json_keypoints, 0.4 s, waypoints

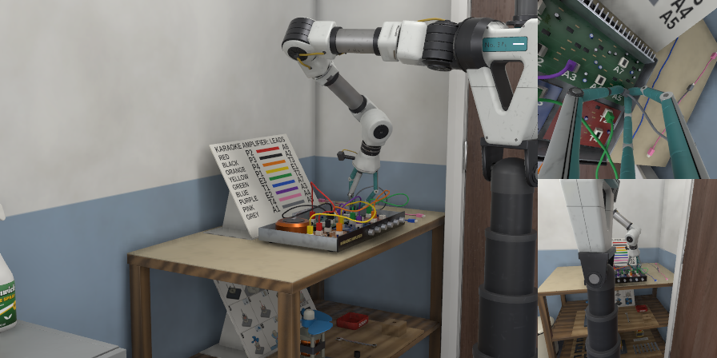R -112 -636 893, -12 -41 -90, -93 -26 25, 5, tips 0 -15 197, 4 4 200, -4 4 199. Base. Camera 1673 1066 1345, -64 -76 -15, -76 64 0
{"arm": {"points": [-97.1, -586.6, 1001.7, -100.1, -632.8, 890.3, -123.8, -639.5, 896.6], "thumb": [0.0, -14.8, 196.9], "index": [4.4, 4.5, 199.9], "middle": [-4.5, 4.3, 199.0]}, "base": [0.0, 0.0, 0.000]}

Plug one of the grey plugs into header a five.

{"arm": {"points": [-95.1, -586.6, 1019.5, -97.0, -632.3, 907.7, -123.3, -639.7, 914.7], "thumb": [0.0, -17.7, 197.1], "index": [6.6, 5.3, 199.3], "middle": [-6.6, 5.0, 198.5]}, "base": [0.1, 0.0, 0.000]}
